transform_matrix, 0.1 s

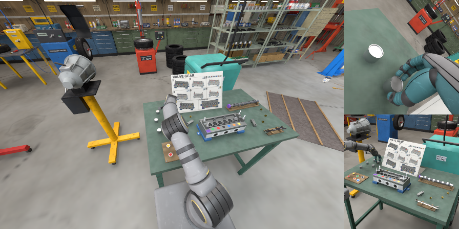R 690 15 27, 0 0 -100, 100 0 0, 33, tips 13 16 104, 20 61 105, 5 62 105. Base. Camera 20 139 652, 69 -18 -70, -24 -97 0
matrix: -0.002 1.000 0.000 0.690 1.000 0.002 0.002 0.015 0.002 0.000 -1.000 0.027; gripper: 0.033; thumb: 0.013 0.016 0.104; index: 0.020 0.061 0.105; middle: 0.005 0.062 0.105
base: 0.000 0.000 0.000

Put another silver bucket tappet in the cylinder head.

matrix: -0.001 1.000 0.001 0.690 1.000 0.001 0.003 0.015 0.003 0.001 -1.000 0.026; gripper: 0.026; thumb: 0.013 0.020 0.104; index: 0.020 0.057 0.105; middle: 0.005 0.058 0.105
